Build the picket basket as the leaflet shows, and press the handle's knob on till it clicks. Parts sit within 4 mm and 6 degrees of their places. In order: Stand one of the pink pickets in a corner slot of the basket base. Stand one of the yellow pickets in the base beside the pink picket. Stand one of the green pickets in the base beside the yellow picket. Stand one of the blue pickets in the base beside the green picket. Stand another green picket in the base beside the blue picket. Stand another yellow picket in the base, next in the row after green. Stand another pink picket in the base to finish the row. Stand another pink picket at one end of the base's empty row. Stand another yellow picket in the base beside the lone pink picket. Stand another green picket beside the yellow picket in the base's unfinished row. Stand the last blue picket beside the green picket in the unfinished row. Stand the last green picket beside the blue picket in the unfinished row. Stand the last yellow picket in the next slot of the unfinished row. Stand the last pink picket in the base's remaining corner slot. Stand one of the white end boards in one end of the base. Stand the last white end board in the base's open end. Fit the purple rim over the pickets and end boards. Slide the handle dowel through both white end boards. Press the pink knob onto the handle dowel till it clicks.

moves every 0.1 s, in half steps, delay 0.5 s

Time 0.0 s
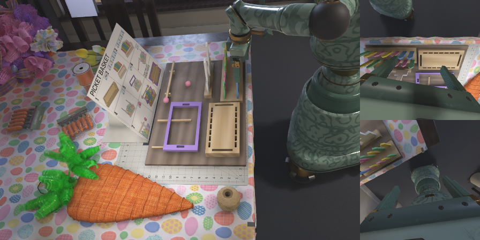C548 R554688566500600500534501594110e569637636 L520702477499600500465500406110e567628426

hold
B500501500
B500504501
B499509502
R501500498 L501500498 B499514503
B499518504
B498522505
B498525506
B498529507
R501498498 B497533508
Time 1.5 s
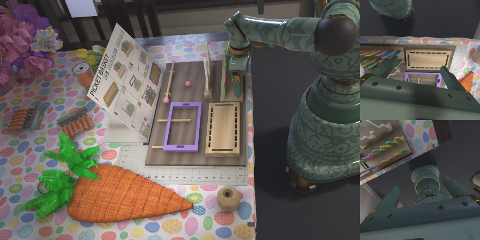C548 R549688548500600499531501595110e563637621 L518702459499600500468500405110e566628410

B496550512
B496550512
B496552512
B496553512
B496554512
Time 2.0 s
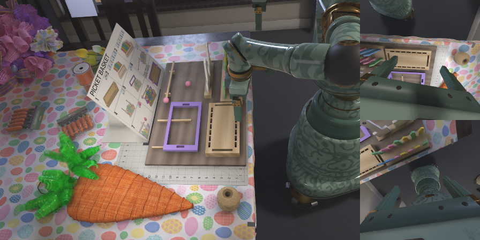C548 R543688523500600499528501596110e555637596 L515702432499600500471500404110e565628386

B496553512
B495554512
B495553512
B496552512
B496551512
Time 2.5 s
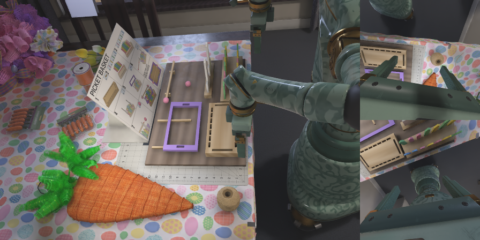C548 R536688490500600500523500597110e545637565 L513702398499600500475500403110e565628355

B496549511
B496547511
B497545511
B497542510
B497539509
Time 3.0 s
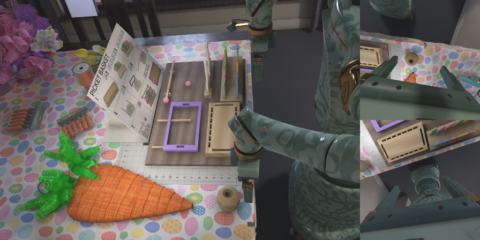C548 R531688457500600500519500598110e537637532 L512702364499600500480500402110e566628324

B497536508
B497533507
B498529507
B498525506
B498521505
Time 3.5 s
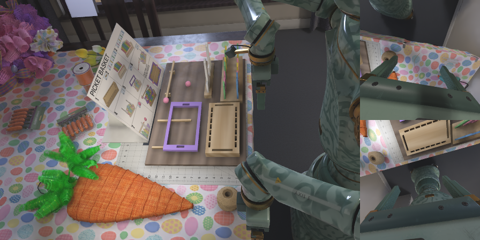C548 R528688429500600500515500599110e530637504 L513702335499600500484500401110e569628296

B499517504
B499513503
B499509502
hold
hold
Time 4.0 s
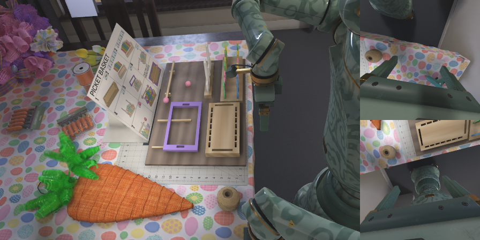C548 R527688410500600500512500599110e527637484 L514702316499600500487500401110e571628278

hold
hold
hold
hold
hold
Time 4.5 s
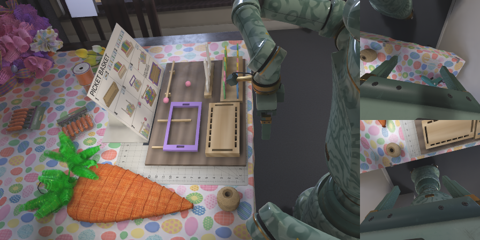C548 R527688404500600500511500599110e526637477 L514702310499600500487500401110e572628271

hold
R502498501 L502498501
Re498502499 L502496501e503502503
R502496501e496508499 Le507506504
Re494512498 L500498500e508510507
Re494512498 Le509512510
R500498500e492514497 L500496500e511514510
